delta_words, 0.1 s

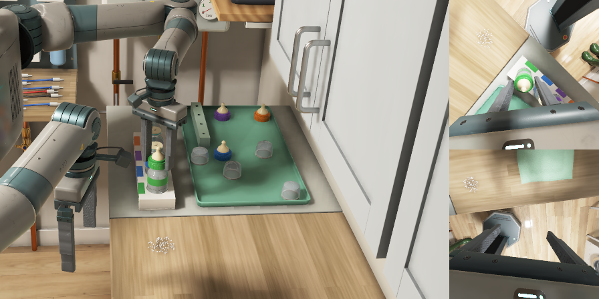R -213 869 1094, 0 100 0, -12 0 -99, 128. L -94 934 1520, 0 100 0, -85 0 52, 57. Base. Camera 1052, 4 51 86, 100 -8 0

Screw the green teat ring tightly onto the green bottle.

R right 0 tipaway 0 L right 0 ccw 1 B500500500
